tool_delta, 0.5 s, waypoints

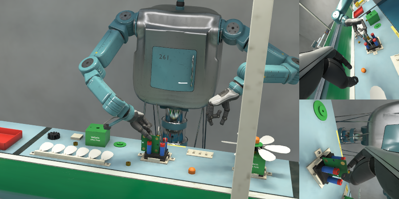R 34 706 1694, 67 73 -14, 23 -3 97, 4, tips 15 33 124, 16 60 126, 6 44 74. L 285 607 1617, 0 100 -1, 97 0 25, 16, tips 15 -25 124, 16 -68 125, 7 -44 74. Base. Camera 810, 1 31 95, 100 -5 0

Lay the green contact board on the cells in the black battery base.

R496500506500500500501t500500500i500500500m500500500 L500500500500500500499t500500500i500500500m500500500 B500500500
